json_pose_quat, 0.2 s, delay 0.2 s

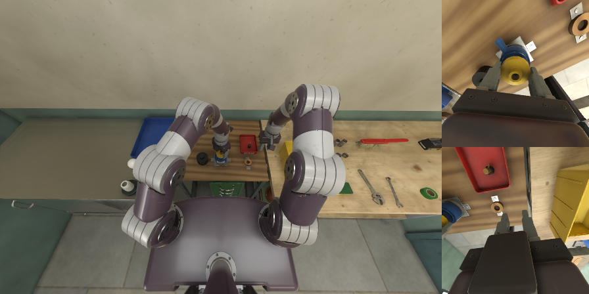R 451 -243 144, -1 0 -100, 1 -100 0, 30. L 447 -2 92, 0 1 -100, -71 -70 0, 58. Base. Head 0 57. Camera 13 -2 834, 54 0 -84, 0 -100 0
{"right": {"position": [0.451, -0.243, 0.144], "rotation": [0.002, -1.000, -0.005, 0.004], "gripper": 0.030}, "left": {"position": [0.447, -0.002, 0.092], "rotation": [0.002, -0.922, 0.386, 0.002], "gripper": 0.058}, "base": [0.000, 0.000, 0.000], "head": [0.001, 1.000]}

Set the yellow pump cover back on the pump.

{"right": {"position": [0.450, -0.243, 0.144], "rotation": [0.003, -1.000, -0.005, 0.000]}, "left": {"position": [0.447, 0.001, 0.093], "gripper": 0.047}}
